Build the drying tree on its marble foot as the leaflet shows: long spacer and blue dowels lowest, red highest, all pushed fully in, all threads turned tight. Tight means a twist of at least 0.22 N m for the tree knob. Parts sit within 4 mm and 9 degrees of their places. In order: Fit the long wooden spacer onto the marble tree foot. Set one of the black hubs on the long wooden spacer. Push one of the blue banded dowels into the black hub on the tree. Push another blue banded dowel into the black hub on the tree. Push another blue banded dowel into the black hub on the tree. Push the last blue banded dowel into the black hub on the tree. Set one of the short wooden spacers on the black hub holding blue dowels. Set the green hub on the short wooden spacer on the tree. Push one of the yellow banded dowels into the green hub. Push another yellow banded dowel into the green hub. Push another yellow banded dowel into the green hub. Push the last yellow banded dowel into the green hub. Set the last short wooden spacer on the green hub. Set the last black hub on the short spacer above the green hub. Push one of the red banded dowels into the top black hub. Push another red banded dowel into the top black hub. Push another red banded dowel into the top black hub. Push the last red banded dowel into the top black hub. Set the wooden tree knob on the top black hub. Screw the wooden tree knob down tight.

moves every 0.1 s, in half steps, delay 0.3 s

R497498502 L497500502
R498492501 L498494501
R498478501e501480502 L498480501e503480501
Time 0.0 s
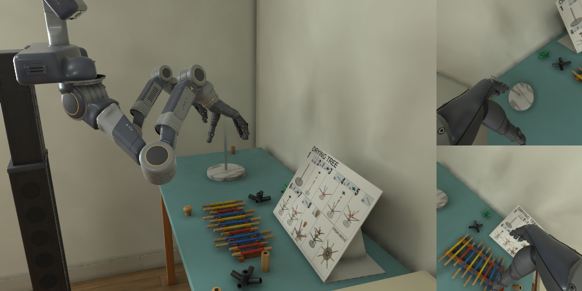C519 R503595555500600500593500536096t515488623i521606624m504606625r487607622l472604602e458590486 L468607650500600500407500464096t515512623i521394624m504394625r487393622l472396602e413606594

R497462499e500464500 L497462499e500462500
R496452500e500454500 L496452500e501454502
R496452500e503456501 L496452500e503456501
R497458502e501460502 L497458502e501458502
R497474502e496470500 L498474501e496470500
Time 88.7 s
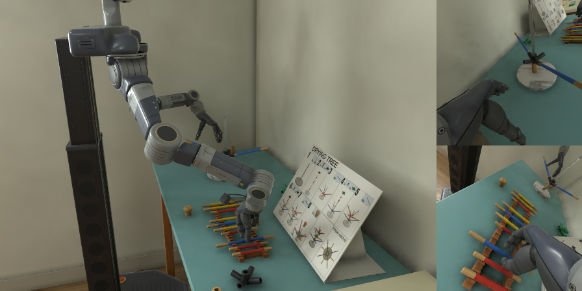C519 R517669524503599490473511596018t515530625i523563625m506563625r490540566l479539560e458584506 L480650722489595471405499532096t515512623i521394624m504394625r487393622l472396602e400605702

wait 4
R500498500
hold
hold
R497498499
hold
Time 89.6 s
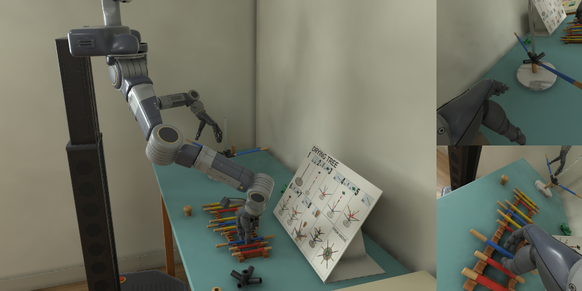C519 R517673524503599489473511596018t515530625i523563625m506563625r490540566l479539560e459585508 L480650722489595471405499532096t515512623i521394624m504394625r487393622l472396602e400605702

Rt500505500i500496500m500496500
Rt500506500i500495500m500495500
Rt500506500i500494500m500495500
Rt500505500i500494500m500495500
Rt500501500i500496500m500494500
Rt500503499i500498499m500499499
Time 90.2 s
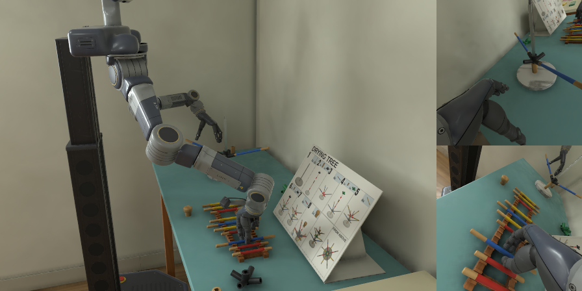C519 R517672524503599489473511596011t515534625i524560626m506560626r490540566l479539560e459585507 L480650722489595471405499532096t515512623i521394624m504394625r487393622l472396602e400605702

Rt501509497i499497498m500498498r500500498l500500499
Rt501513496i499496498m500497498r500500497l501500497
R500498500t501511496i499495498m500496498
R500490500t501510497i499494498m500495498r500500497l501500497
R500482500r500500497
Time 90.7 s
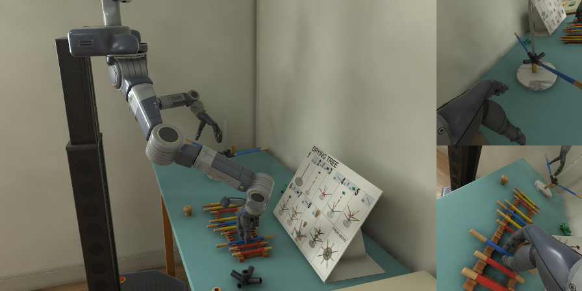C519 R517672524503599489473511596007t515535625i524557626m506557626r490540566l479539559e459585507 L480650722489595471405499532096t515512623i521394624m504394625r487393622l472396602e400605702

R497470499r500500497l500500498
R497460499r500500497l500500498e492480479
R497456499
R498460501r500501497l500501498
R498476501
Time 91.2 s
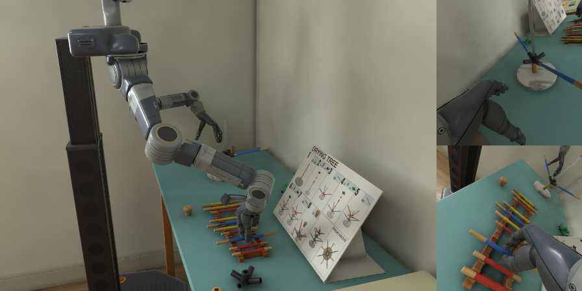C519 R518669524503599489473511596005t515536624i524557625m507557626r490540561l479539555e458584506 L480650722489595471405499532096t515512623i521394624m504394625r487393622l472396602e400605702

hold
Rr499501498l500501499
hold
hold
R490474522498506501500t502510497r500502499l500501499
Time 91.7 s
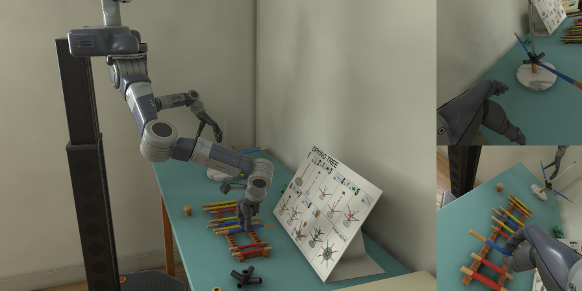C519 R518661524503599489473511596005t515536624i524557625m507557626r490541558l479540552e456580502 L480650722489595471405499532096t515512623i521394624m504394625r487393622l472396602e400605702

R484450543494512501500
R479446555489520502500
R476454561489528505500e475486482
R477458563489534505500
R479462562487534506500
R481466561487534506500
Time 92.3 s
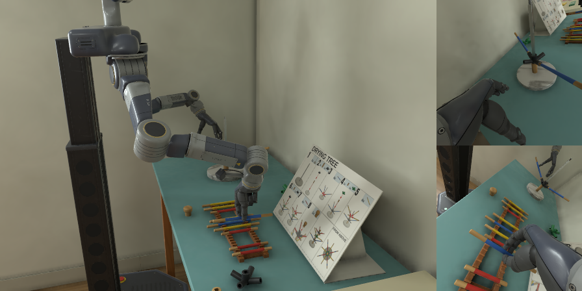C519 R516655530501599486479514597005t515536624i524557625m507557626r490543556l478542551e451579499 L480650722489595471405499532096t515512623i521394624m504394625r487393622l472396602e400605702

R481468558486534504500
R480470556486534504500e518486499
R480472556487534506500
R482476555487534506500
R482478555487534506500
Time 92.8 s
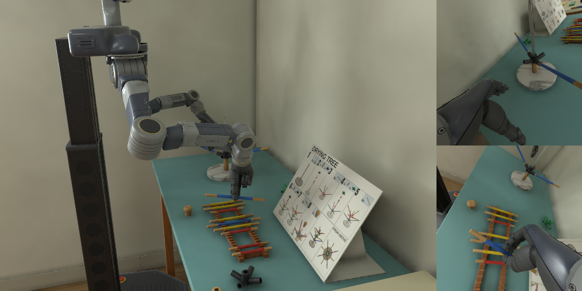C519 R509643548490596473511528595005t515536624i524557625m507557625r490543556l478542551e450576497 L480650722489595471405499532096t515512623i521394624m504394625r487393622l472396602e400604702

R484478554486534504500
R484480554486534504500
R484484554486534504500
R484486554487534506500
R484486554487534506500e553498538
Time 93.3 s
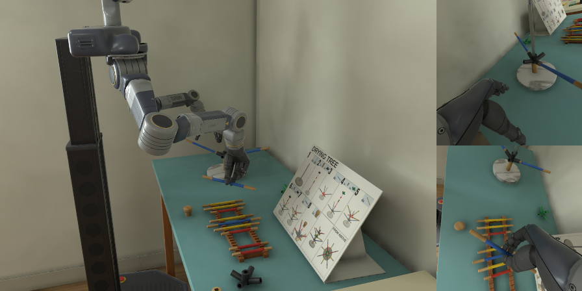C519 R504637563476591466538540583005t515536624i524557625m507557625r490543556l478542551e458574499 L480650722489595471405499532096t515512623i521394624m504394625r487393622l472396602e400605702

R484488554486534504500e554496542
R486490553486532504500
R486492553486532504500
R486492553486534504500
R487494555486534504500
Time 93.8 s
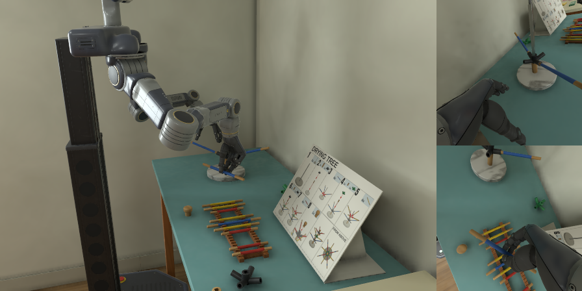C519 R500633578462585465560552561005t515536624i524557625m507557625r490543556l478542551e471574509 L480650722489595471405499532096t515512623i521394624m504394625r487393622l472396602e400605702

R487496555487534506500
R487498555487534506500e537502562
R488500554488534503500
R489500556486532504500
R489502556486532504500
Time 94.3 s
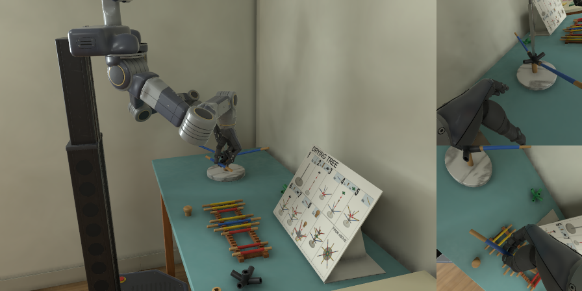C519 R496631591449580467571560536005t515536624i524557625m507557625r490543556l478542551e483576525 L480650722489595471405499532096t515512623i521394624m504394625r487393622l472396602e400604702

R489506556486534504500
R489508556486534504500
R490508557488534503500
R491510559488532503500e510498571
R494514560487532506500e508494575
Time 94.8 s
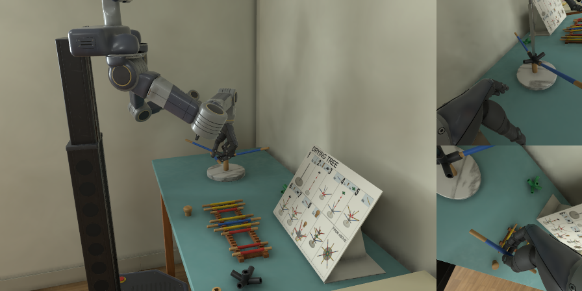C519 R493631607437573475575566504005t515536624i524557625m507557625r490543556l478542551e490577543 L480650722489595471405499532096t515512623i521394624m504394625r487393622l472396602e400605702

R495516561486534504500
R495520561488534503500
R496524559488530503500
R499528552490528503500
R503530540494518501500i499495499m499494497
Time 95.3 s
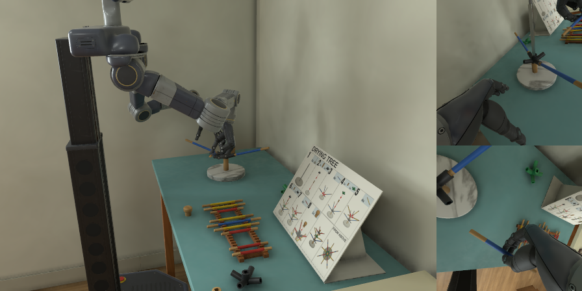C519 R491634624428568488568567472005t515536624i524557625m507557625r490543556l478542551e492578564 L480650722489595471405499532096t515512623i521394624m504394625r487393622l472396602e400605702

R505528523497508499500
R503514510
R500504500
hold
hold
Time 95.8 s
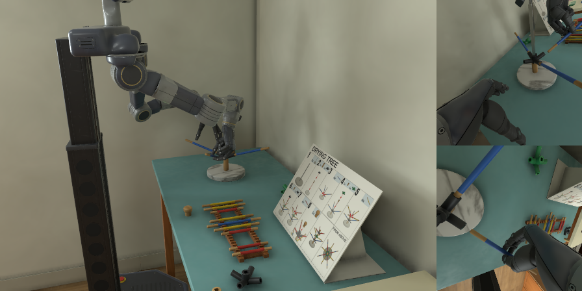C519 R491642640424565498557565450005t515536624i524557626m506557625r490543556l478542551e488578580 L480650722489595471405499532096t515512623i521394624m504394625r487393622l472396602e400605702

hold
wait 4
R498498497t501510497m500496498
hold
hold
R495498499509506495500
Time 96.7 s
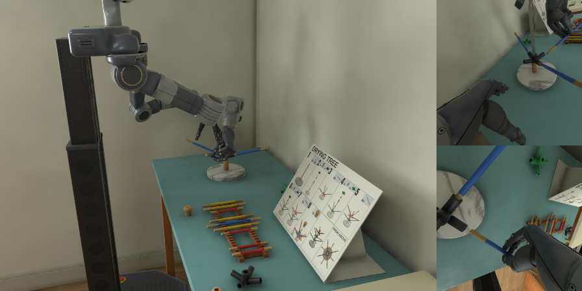C519 R491643640424566499557565450005t515536624i524557626m506557625r490543556l478542551e488578581 L480650722489595471405499532096t515512623i521394624m504394625r487393622l472396602e400605702

R494496501515508491500
R495496499513506494500
R496498498
hold
hold
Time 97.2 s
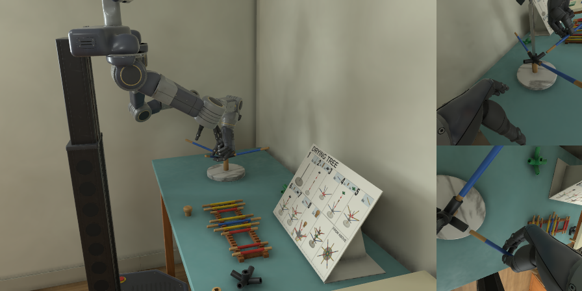C519 R491643640427568505558566452005t515536624i524557626m506557625r490543556l478542551e489579576 L480650722489595471405499532096t515512623i521394624m504394625r487393622l472396602e400605702

hold
hold
hold
R500500500497500499500
R499500503497502499500
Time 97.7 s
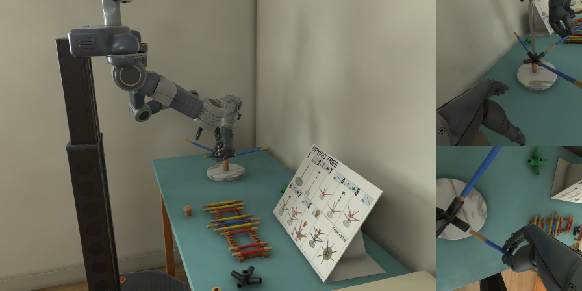C519 R491643641427568507558567453005t515536624i524557626m506557625r490543556l478542551e489580575 L480650722489595471405499532096t515512623i521394624m504394625r487393622l472396602e400605702

R500500504
R500502504
R502502503
R502500503
R499500503
